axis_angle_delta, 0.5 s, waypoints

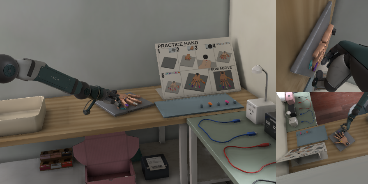R 749 505 46, 85 -5 -53, 7 100 2, 10, tips 17 28 106, 18 61 108, 7 44 74. Base. Camera 596 -935 591, 15 93 -32, 98 -18 -6

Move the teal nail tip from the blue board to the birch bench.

position: 0.6 0.1 -0.3; rotation: 0.47 0.17 0.87 0.5; gripper: 0.6; thumb: 0.0 0.4 -0.1; index: 0.0 -0.2 -0.1; middle: 0.0 0.0 -0.2
base: 0.0 0.0 0.0
